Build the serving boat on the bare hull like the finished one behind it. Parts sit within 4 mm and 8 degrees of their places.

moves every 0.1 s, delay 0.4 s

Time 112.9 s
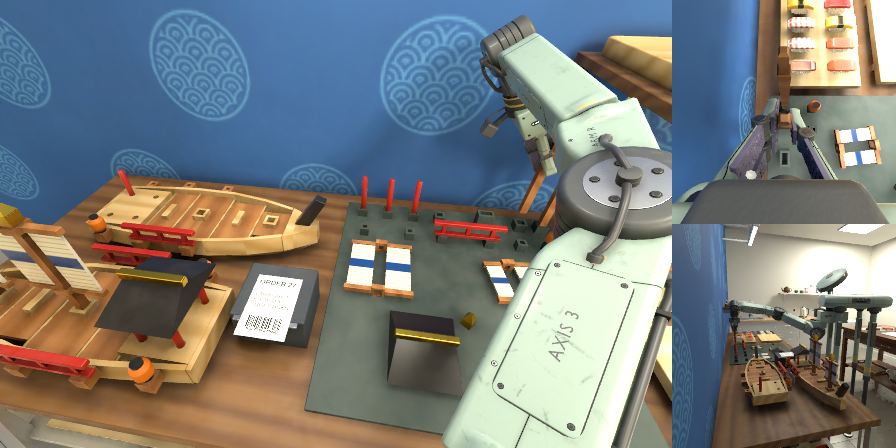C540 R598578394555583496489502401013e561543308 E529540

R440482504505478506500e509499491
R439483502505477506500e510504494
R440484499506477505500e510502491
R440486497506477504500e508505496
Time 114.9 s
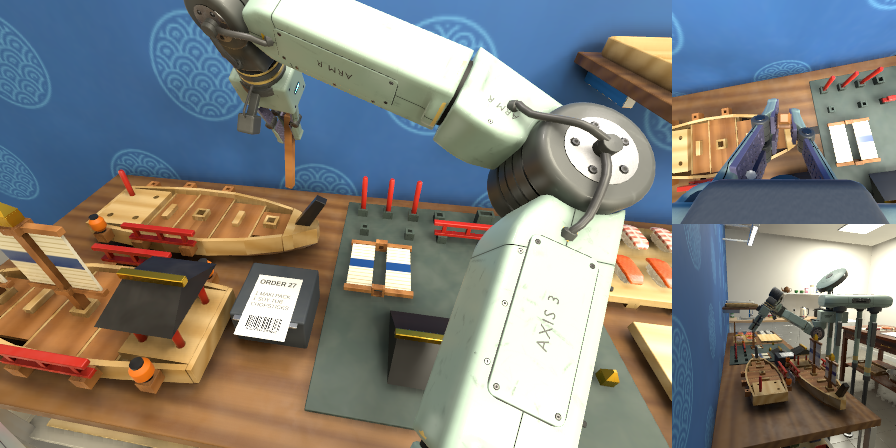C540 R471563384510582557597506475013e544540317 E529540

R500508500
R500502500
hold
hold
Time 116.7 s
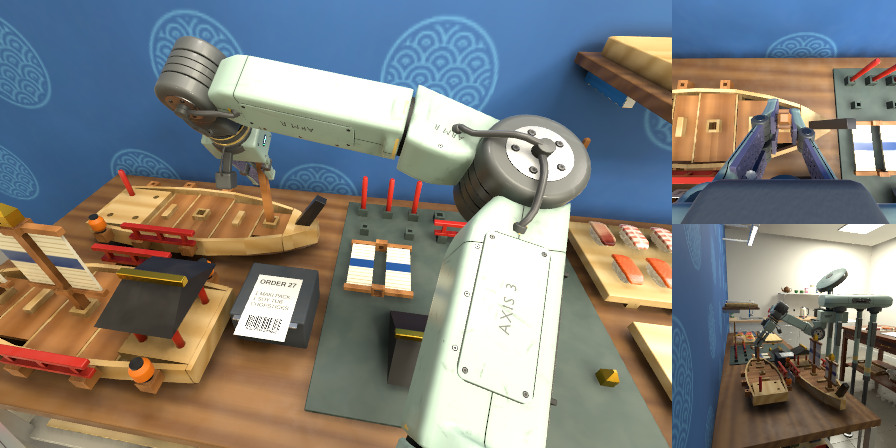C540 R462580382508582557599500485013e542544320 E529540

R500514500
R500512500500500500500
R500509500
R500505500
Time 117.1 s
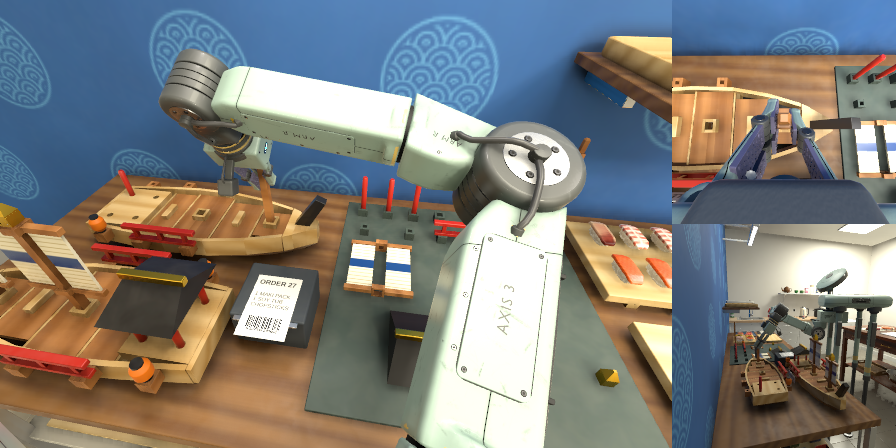C540 R462584382509582557599500486013e543547321 E529540

R500502500
hold
hold
R500501500500500500512
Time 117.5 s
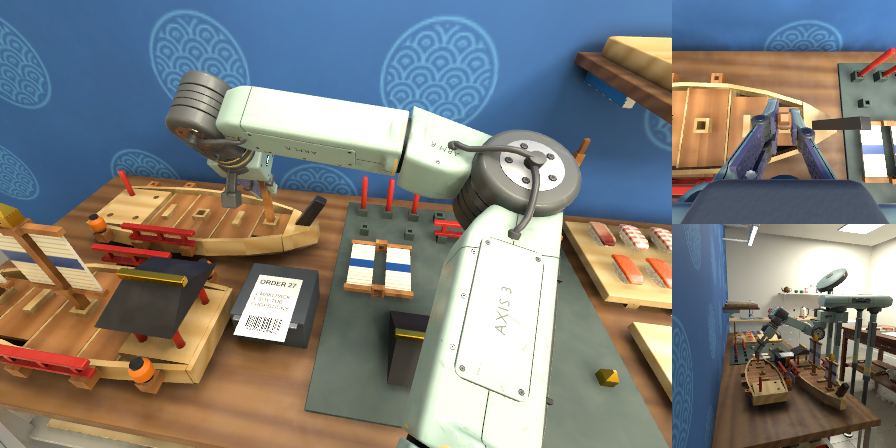C540 R462588382509582557599500486013e543549322 E529540

hold
hold
hold
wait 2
R499496498
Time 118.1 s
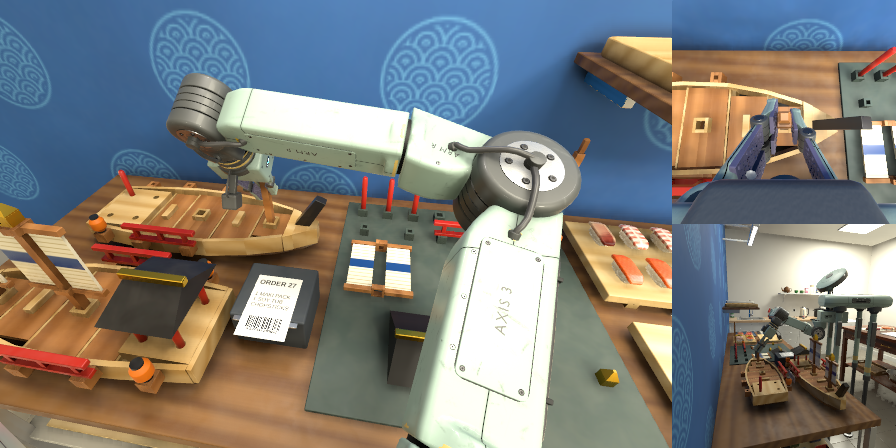C540 R462589382509582557599500486021e543549322 E529540

R499491494
R498484489
R498478485
R498474481500500500505
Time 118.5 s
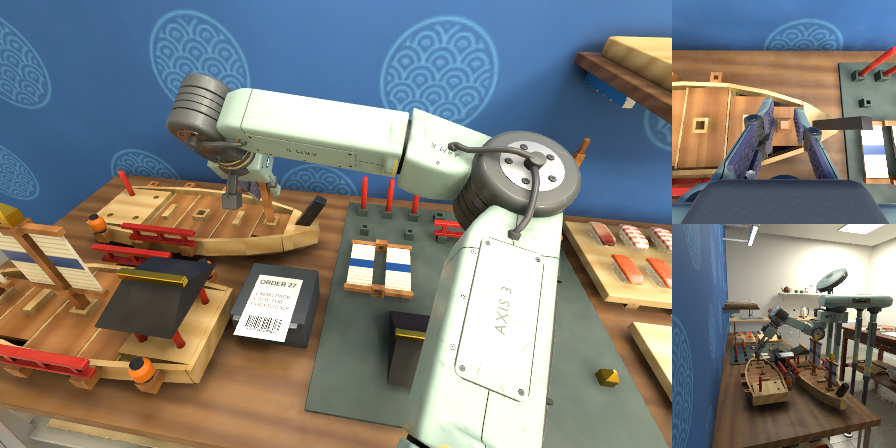C540 R462589382509582557599500486025e543548322 E529540

R501473477
R509477477500502501500
R520485480500504503500
R534492487500506504500e529504484
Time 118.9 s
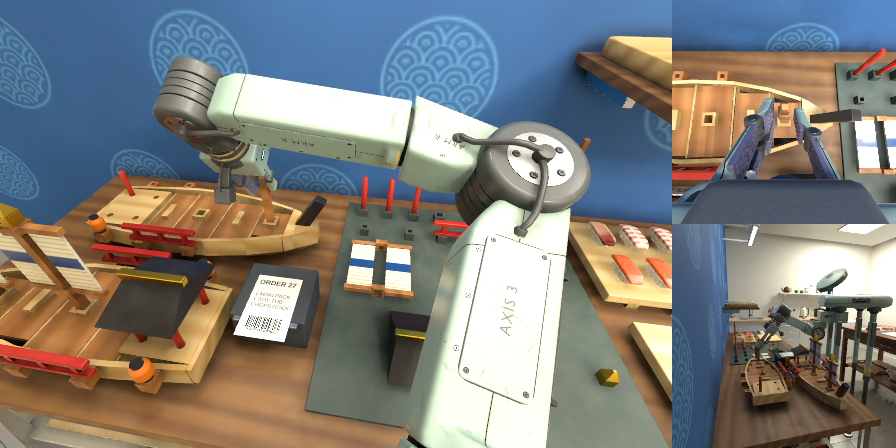C540 R462581377508582557599500486025e543544319 E529540

R547496496500509505500e537511481
R556498502499512505500
R560498507497516503500
R559498510496518501500
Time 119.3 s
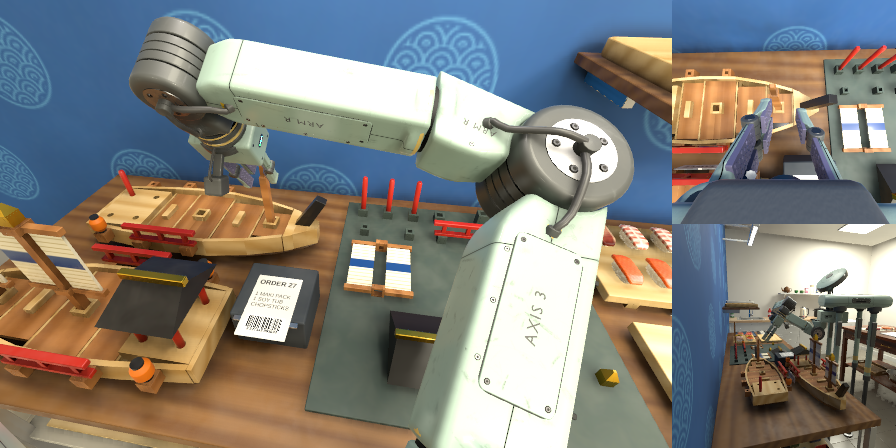C540 R468572368508581557598503482030e551541314 E529540

R558498513496519499500
R559498514496520498500e511499488
R559498515497521498500
R558499515497522497500
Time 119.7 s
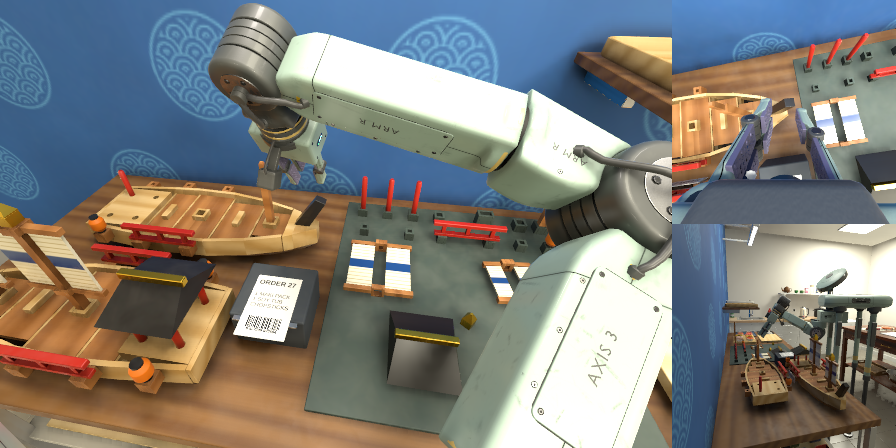C540 R492571369514583553592508463030e565544304 E529540

R557499514498522496500
R557499514499522495500
R556500514499522495500
R557501515500522494500
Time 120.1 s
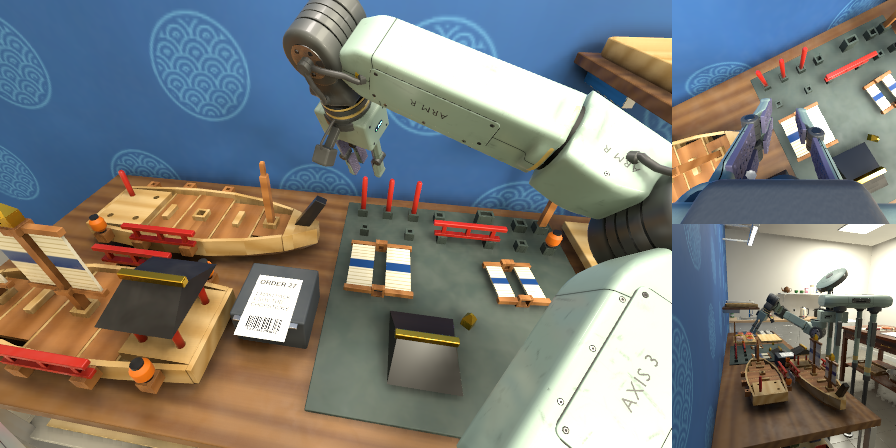C540 R520570377532586540575503434030e569543300 E529540

R557501514501522493500e495500505
R557501514501521492500e494502508
R557501514501521492500e492502510
R557499513502519491500e491501511
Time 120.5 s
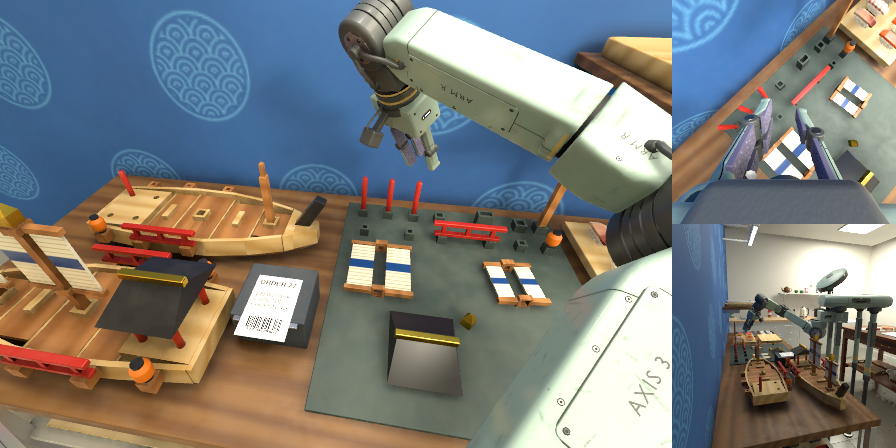C540 R542570382547584527553498415030e569541299 E529540

R557497512503518490500e491503511
R558496511503518490500
R557496510503516490500
R552498507503514491500
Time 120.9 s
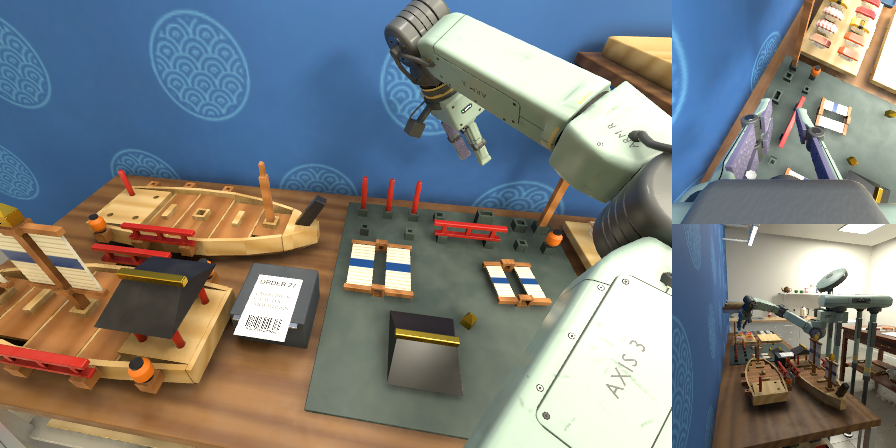C540 R567571388561578510522495403030e566542303 E529540

R542502503503510493500
R530506502502506494500
R519507501501504496500
R510506500501502497500
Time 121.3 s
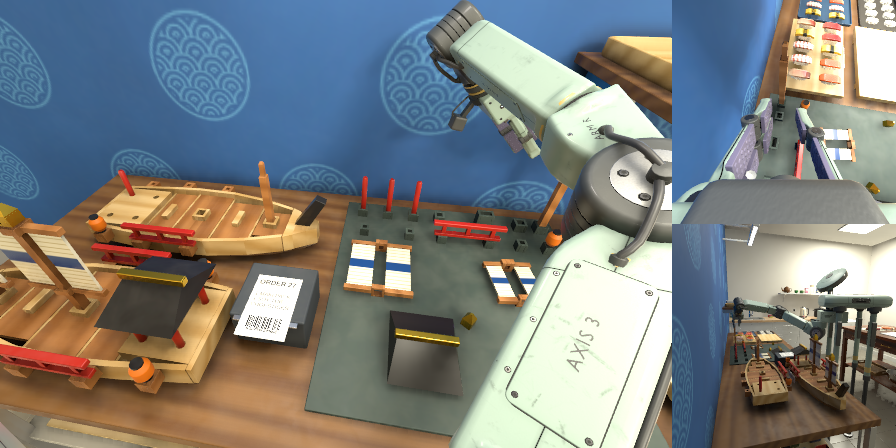C540 R592569393572569495496497400030e561545309 E529540

hold
hold
hold
R500500501
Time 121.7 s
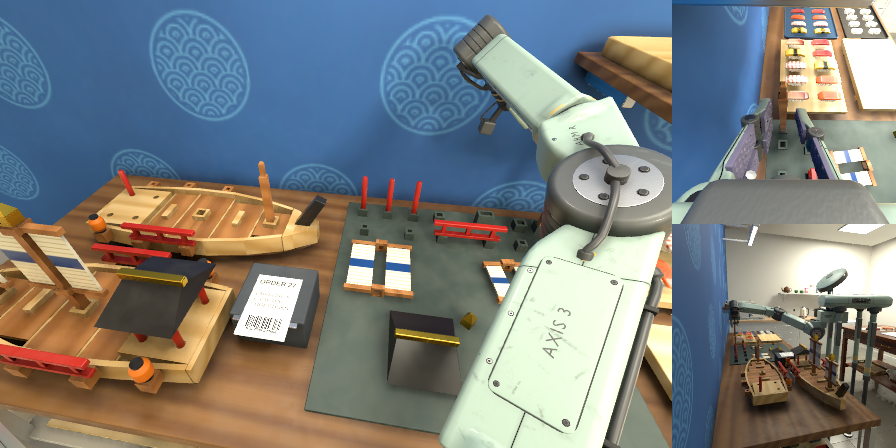C540 R604571393575565489485500401030e560547311 E529540

hold
hold
hold
R504503499
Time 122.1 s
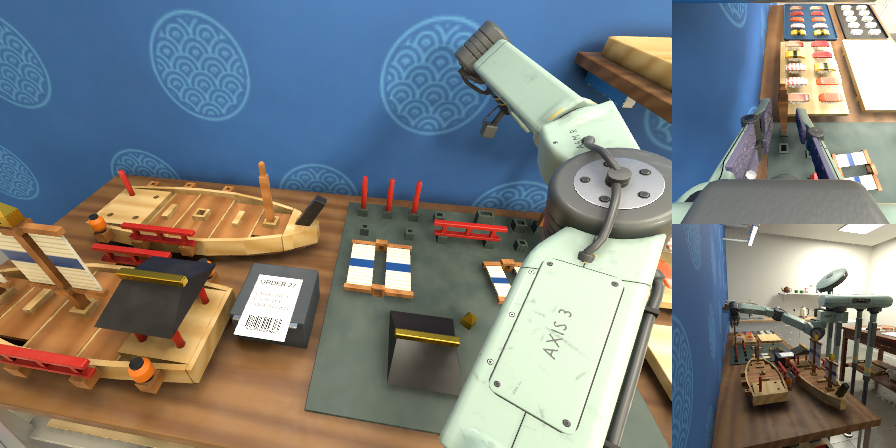C540 R604572393576564489486501401030e561547310 E529540

R508507499
R512511499
R515513498
R516513498
R514512498
R510509498
